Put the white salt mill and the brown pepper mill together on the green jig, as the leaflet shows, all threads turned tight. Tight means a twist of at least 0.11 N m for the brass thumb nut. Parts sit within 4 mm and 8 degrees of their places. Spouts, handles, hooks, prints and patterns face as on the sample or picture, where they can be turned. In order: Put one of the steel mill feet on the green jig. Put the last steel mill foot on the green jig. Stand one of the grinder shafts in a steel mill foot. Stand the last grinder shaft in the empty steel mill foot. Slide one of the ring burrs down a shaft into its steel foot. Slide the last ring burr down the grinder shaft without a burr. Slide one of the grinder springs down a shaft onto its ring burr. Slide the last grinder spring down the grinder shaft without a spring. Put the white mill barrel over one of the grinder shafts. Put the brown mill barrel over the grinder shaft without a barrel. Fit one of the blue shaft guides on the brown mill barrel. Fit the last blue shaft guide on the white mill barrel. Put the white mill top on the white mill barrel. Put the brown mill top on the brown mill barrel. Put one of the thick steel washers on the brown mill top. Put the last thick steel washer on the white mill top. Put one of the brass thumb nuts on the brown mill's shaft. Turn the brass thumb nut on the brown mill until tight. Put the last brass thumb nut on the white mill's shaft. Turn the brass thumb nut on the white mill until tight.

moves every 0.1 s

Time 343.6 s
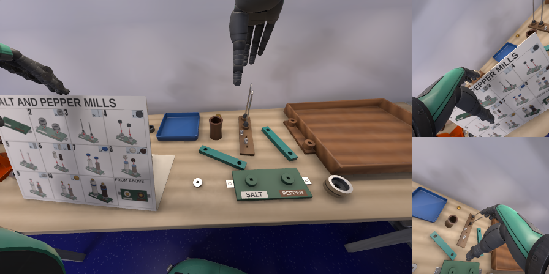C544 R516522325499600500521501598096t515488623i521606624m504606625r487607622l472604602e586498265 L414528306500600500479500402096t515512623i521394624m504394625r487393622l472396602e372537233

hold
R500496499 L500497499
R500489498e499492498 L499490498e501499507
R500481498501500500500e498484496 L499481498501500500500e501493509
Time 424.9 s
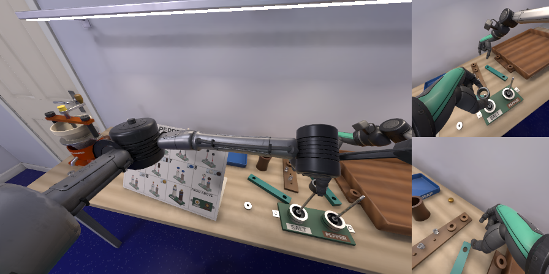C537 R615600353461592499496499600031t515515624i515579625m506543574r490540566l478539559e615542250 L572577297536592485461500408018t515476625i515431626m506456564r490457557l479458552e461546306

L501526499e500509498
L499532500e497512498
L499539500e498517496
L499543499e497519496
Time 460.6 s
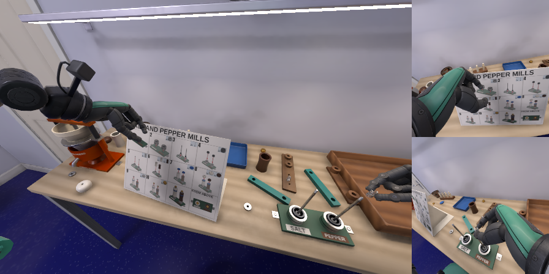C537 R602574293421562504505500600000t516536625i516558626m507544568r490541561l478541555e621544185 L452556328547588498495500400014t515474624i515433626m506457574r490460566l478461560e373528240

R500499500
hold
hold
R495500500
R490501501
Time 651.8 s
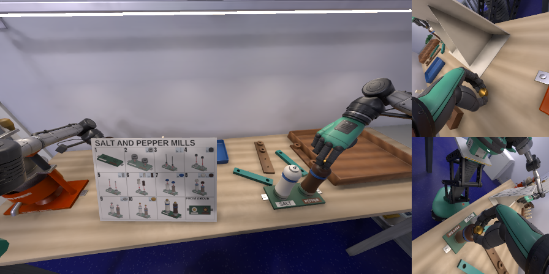C537 R593579321501600499411500454018t514529624i524562625m507561626r490540566l479539560e613536254 L398620349500600500410500544016t515470624i524438625m506440625r490457556l478458551e396545288

R501500500501549500500t503518496i499493499m499497498r500500497l501500497
R500500499501554500500t503515496i499492498m499495498l501501497e525498450
R500500499501556500500i498491497m499494497r500500497l501501497
R500500499502556500500r500500497 Lt502487496m500504498
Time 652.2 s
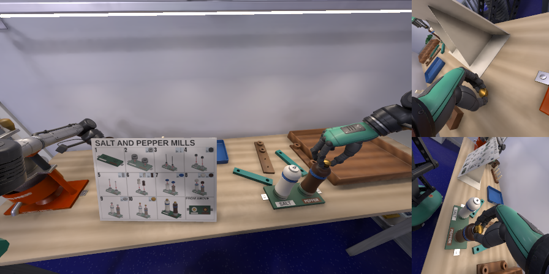C537 R593579321501600499407501538016t514531624i524562626m506562625r490540562l479540556e623535236 L398620349500600500410500544016t515470625i524439625m506440625r490457556l478458551e396545288

R500500500502556499500l500500498 Li499508497
R500500500502554500500m500495498r500500497l500500498
R500500500502551500500 Lt502490497i499507497
R499499500501549500500r500501497l500501498 Lm500503499
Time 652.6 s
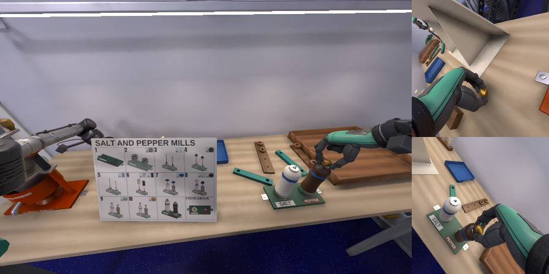C537 R593579321501600499452501588016t514531624i524562626m506562625r490540559l479540554e627535220 L398620349500600500410500544016t515470624i524439625m506441625r490457556l478458551e396545288

R499499500501548500500
R499499500501548500500e500496502
R500499500501546499500r499501498l500501498
R500498501501543499500t503512497i499493498m500496499r500501499l500501499
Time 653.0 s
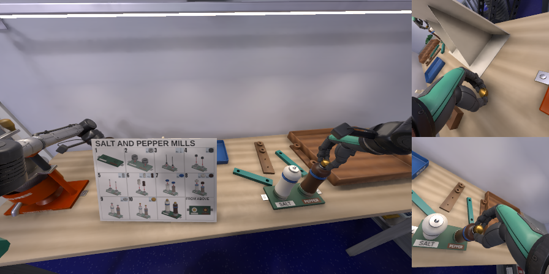C537 R593580320500600499526500596016t514531624i524562626m506562625r490542557l478542551e627534220 L398621349500600500410500544016t515470624i524439625m506441625r490457556l478458551e396546288

R500498501501534499500t501505499i499497499m500498499
R500499501501523500500t500499500i500501500m500500499r500499501l500499501
R500499500500507500500t500499500m500501500r500499501
R500499500499493500500t500498500i500502500m500502500
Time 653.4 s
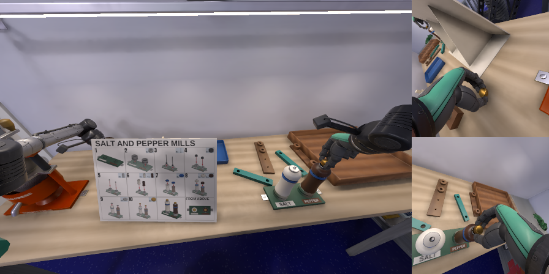C537 R593579321500600500549500587020t514529625i524564626m506564625r490541557l478541552e626534226 L398621349500600500410500544016t516470624i524438625m506441625r490457556l478458551e396545288

R500499499499478500500t501498500i500502500m500502500
R500500499499466500500t501496500i500505500m500504500l501500501
R501501499499458500500m500504500r500499503l501499504
R501501500499453501500m500502500r500499506l500499503
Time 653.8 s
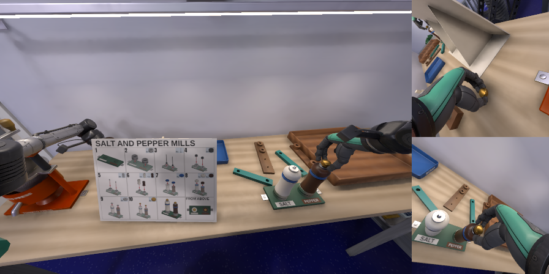C537 R593579320501600499500501600028t515526625i524568626m506568625r490540559l479540554e627534219 L398621349500600500410500544016t515470624i524438625m506441625r490457556l478458551e396546288

R501500500500452501500i499501499e501498495
R501499501500452501500i499500499r500499503l500500502
R501500500500451501500r500500502
R500501500499448501500r500500502
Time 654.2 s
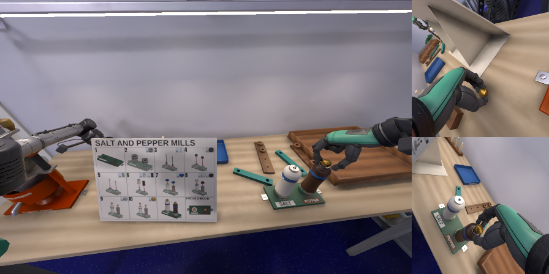C537 R593579320501600499434501575028t515525625i523568625m506568625r490539564l478540557e627534221 L398620349500600500410500544016t516470624i524438625m506441625r490457556l478458551e396545288

R500500501499446501500m500501500l500500502
R499500501499444501500r500501502
R499500500499444501500e483500549
R500499500499444501500l501499501
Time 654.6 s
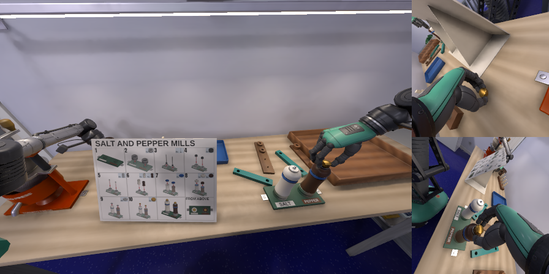C537 R593580321500600500400500504029t515525625i523569625m506569625r490540566l478540558e622536239 L398621349500600500410500544016t516470624i524438625m506441625r490457556l478458551e396546288

R500498500499446500500l501499501
R500500500499452500500
R500500500499460499500t500505499i500497500m500497500e479496531 Lt501489497m500504498
R500500500499471499500t500506499i500496500m500496500
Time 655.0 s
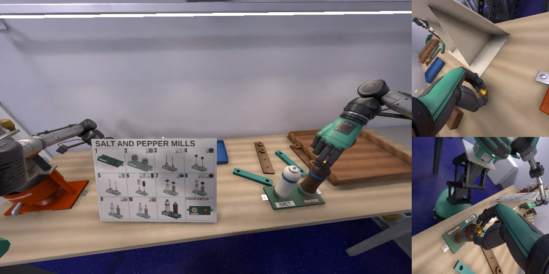C537 R593579321499600500419499442025t515527624i523567625m506567625r491540566l479539559e612535256 L398621349500600500410500544016t516470624i524438625m506441625r490457556l478458551e396545288

R500499499499481499500t500505500m500496500 Lt501488497i498508498
R500499499500491499500t500503500i500496500m500496500 Lm499505498
Rt500500501i500496500m500496500 Lt501490498i498507498m499504498
R501500500t500498500i500496500m501500500
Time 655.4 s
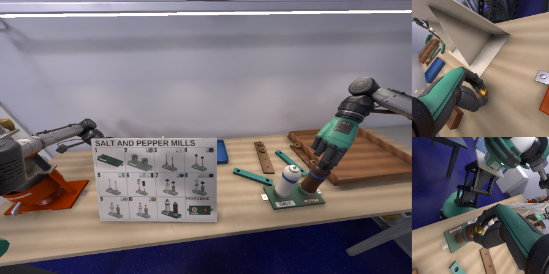C537 R593579321500600500426500433020t515529625i524563625m506563625r491540566l479539559e610535259 L398620349500600500410500544016t515470624i523438625m506441625r490457556l478458551e396545288

Rt500503499i500501500m501500500
Rt501509497i500500499m500498499r500500498l500500499
Rt501512497i499498499m500496498r500500497l500500497
Rt501509498i499496499l501500497
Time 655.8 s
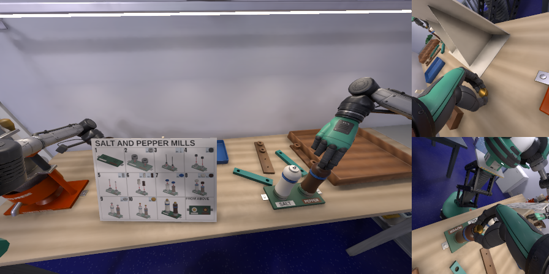C537 R593579321500600500426500433018t515531624i524564625m506564625r491540565l479539558e610535259 L398620349500600500410500544016t515470625i523438625m506441624r490457556l478458551e396545288

R500499500500504500500m500495498r499500497
R500499500500511500500t500508498r499500497l501501498
R500500500500522500500l500500498 Lt501489497
R500500499501533500500t501509498i500496499r500500497l500500498
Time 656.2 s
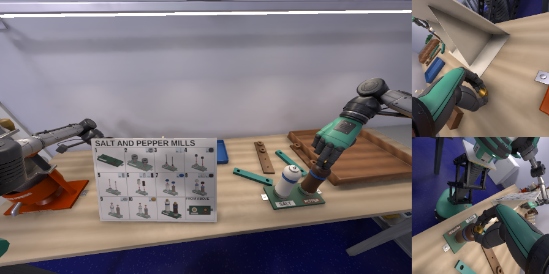C537 R593579321500600499416500446018t514531624i523563625m507564625r490540561l479540555e612535256 L398620349500600500410500544016t515470625i523438625m506441624r490457556l478458551e396545288

R500500499501544500500l500500498e524500463
R500500499501551499500t502511497m499494498r500501497l500501498
R500500499501554500500i499496499r500501497l500501498
R500501500502555500500
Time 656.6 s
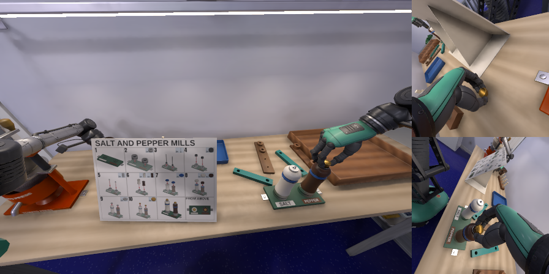C537 R593579321501600499403501524017t515531624i524562625m506564625r490541558l478540552e622536239 L398620349500600500410500544016t515470624i523438625m506441624r490457556l478458551e396545288

R500501500502556500500t502512497i499495499m500493498r500501498l500501499e515495452
R500500500501556500500l500501499
R500500499501554500500
R500500500502550500500r500501499
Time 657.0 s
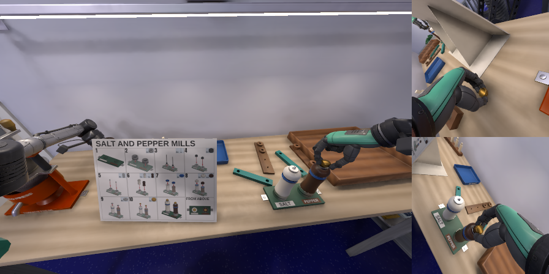C537 R593579321500600499449501586017t515531624i524562625m506563625r490542556l478541551e627534222 L398621349500600500410500544016t515470624i523438625m506441624r490457556l478458551e396546288

R499500500502548500500 Lt500490498m500503499
R499500500501548500500
R500499500500548500500 Lt500490497
R500499501500546499500
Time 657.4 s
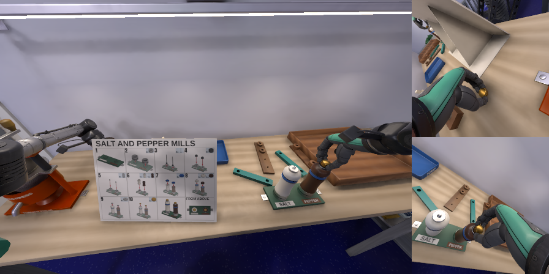C537 R593580320500600499516501599017t515532624i524562625m507564625r490542556l478541551e627534219 L398621349500600500410500544016t515470625i523438625m506441625r490457556l478458551e396546288

R500499502501541499500t501508498i499496499m500495498e497496522
R500499501501531499500t500502500i500499500m500498500
R500499500500518499500t500499500i500501500m500501500
R500499500499502500500t500499500i500502500m500501500
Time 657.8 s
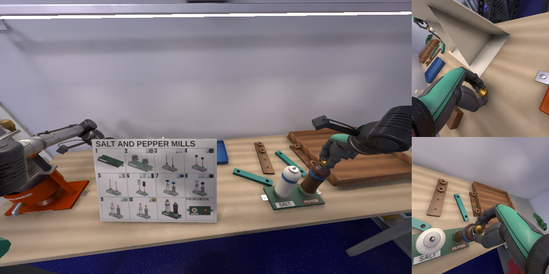C537 R593580321500600500551500586020t514530625i524563625m507565626r490542556l478541551e626533226 L398621349500600500410500544016t515470624i523438625m506441625r490457556l478458551e396546288

R500500500499488500500t501499500i500502500m500502500
R501500500499474500500t501498500i500503500m500502500
R501500499499463500500t500496500i500503500m500504500
R501500499500456501500t500497500m500502500
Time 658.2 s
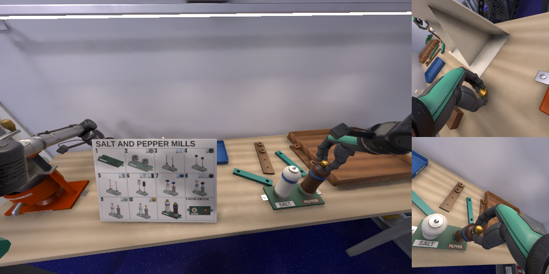C537 R593580321501600499511501599026t515527625i524567625m507568626r490542556l478541551e627534221 L398621349500600500410500544016t515470624i523438625m506441625r490457556l478458551e396546288

R501500500500453501500r500499502l500499501
R501500500500452501500i500501500r500497503l501497503
R500500500500452501500r500498506l501498505
R500501501499450501500
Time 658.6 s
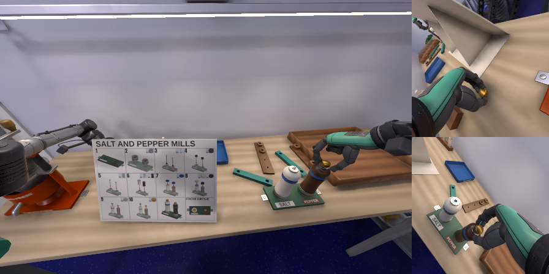C537 R593580321501600499444501583027t515526625i524568625m507568626r490540561l479539555e627535220 L398621349500600500410500544016t515470624i523438625m506441625r490457556l478458551e396546288

R500500501499447501500r500500503l500500502e495500532
R500500501499445501500r500500502l500500502
R500499500500445501500r500500502
R499499500499445501500r500500502 Li500507498
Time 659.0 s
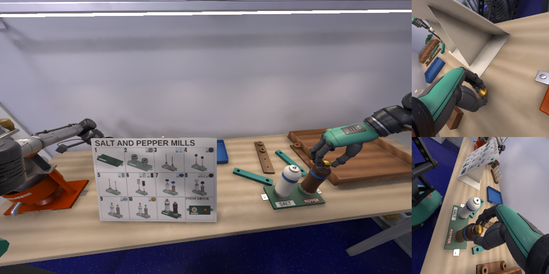C537 R593579321500600500402500518028t515526625i524568625m507568626r490540564l478539557e623535235 L398620349500600500410500544016t515470624i523438625m506441625r490457556l478458551e396545288

R500499500499444500500r500500502l501500502e477499550
R500500500499447500500r500500502
R499499500499453500500
R499500499499463499500t500506500i500495500m500494500l500500501
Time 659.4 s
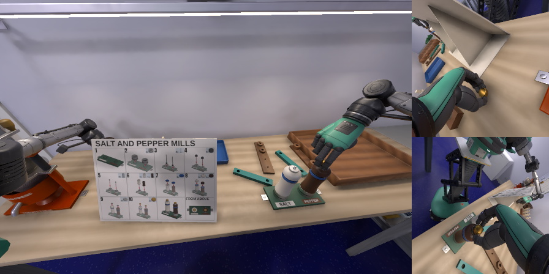C537 R593579321499600500415499448027t515526625i524568625m507568626r490540566l479539559e614535254 L398621349500600500410500544016t514470624i524439625m506441625r490457556l478458551e396546288

R500500499499474499500
Rt500506500i500495500m500494500
R501500500500503499500t500500499i500494500m500493500
R501500500500518499500t501504499i500498500m499497499e509498488
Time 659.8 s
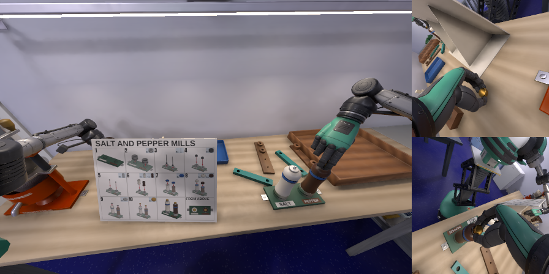C537 R593579321500600500420500440019t514528625i524562626m507561627r490540566l479539560e611535258 L398621349500600500410500544016t514470624i524439625m506441625r490457556l478458551e396545288

R501501499500531499500t501510497i499497498m499496497r500501498l500501498
R501501499501542499500t502517496i499497498m499496497r500500497l501500497 Lt502490498i498507498
R500501500501550500500i499495498m500495497l501500497e525501457
R500500500501555500500t502514496r500500497l501500497
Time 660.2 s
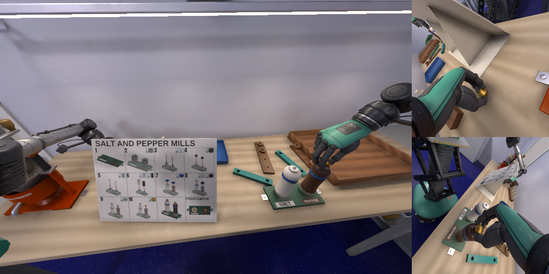C537 R593579321501600499400501499016t514532624i524563625m506562625r491540563l479539557e619535246 L398621349500600500410500544016t514470624i523438625m506441625r490457556l478458551e396546288

R500500499501556500500t502513496m500493497r500500497
R500500499502556500500l500500498
R500500499502556500500r500500497l500500498
R500500499501554500500
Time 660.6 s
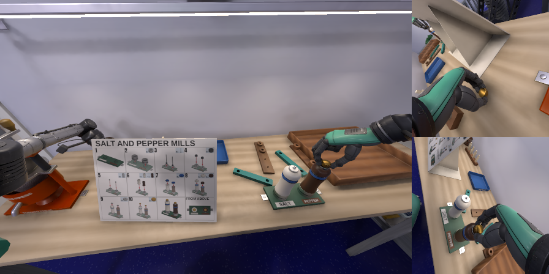C537 R593579321501600499424501565016t514532624i524563625m506562625r491540560l479539554e626535226 L398621349500600500410500544016t514470625i523438625m506441625r490457556l478458551e396546288

R499499500501551500500t503512496i499494498r499501497l500501498
R499499500502549500500
R499499500502549499500e501495493
R499499500501548499500r500501499l500501499
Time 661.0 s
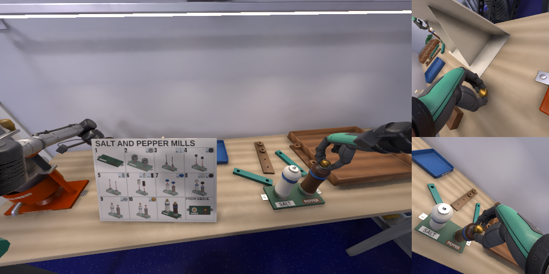C537 R593580320500600499487501599017t514531624i524563625m506562625r490541557l479540552e627534218 L398621349500600500410500544016t515470625i523438625m506441625r490457556l478458551e396546288

R499498501501546500500 L500500500
R499498501501542500500t502510497i499495499m500495498
R500498501501533499500t501504499i500498499m500498499
R500498500500521499500t500499500i500501500m500501500r500499500l500499501
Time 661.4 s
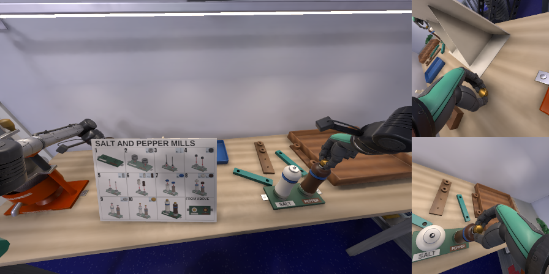C537 R593580321500600500548500588018t514531624i524563625m507563625r490541557l478541552e626533224 L398621349500600500410500544016t515470625i523438625m506441625r490457556l478458551e396545288

R499498500500505500500t500499500m500501500
R500499500499491500500t500498500i500502500m500502500
R500500499499476500500t500498500i500502500m500502500
R500500499499465500500t500497500i500503500m500503500
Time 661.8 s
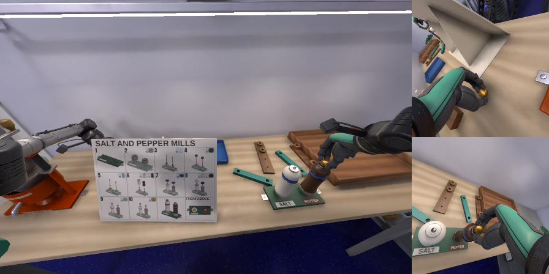C537 R593579321500600499529501596023t514528624i524566625m507565625r490540557l478540552e626533223 L398621349500600500410500544016t515470625i523438625m506441625r490457556l478458551e396545288

R501500499499458500500i500502500m500504500r500500501
R501501500499454501500r500500502l501500502
R501501500500452501500t501499500r500500504e501497496
R501500500500451501500i500501500r500499503l501499505
